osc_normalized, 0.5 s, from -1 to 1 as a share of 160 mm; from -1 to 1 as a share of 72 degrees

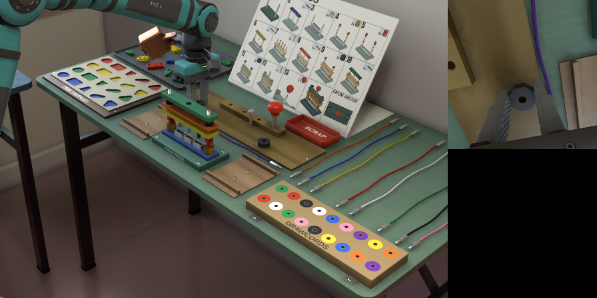R 804 171 23, -1 -1 -100, -100 -4 1, 28. Base. Camera -113 -1031 811, 55 65 -52, 77 -64 1

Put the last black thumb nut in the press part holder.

[-0.005, 0.002, -0.021, 0.000, 0.000, 0.000, 0.28, 0.000, 0.000, 0.000]
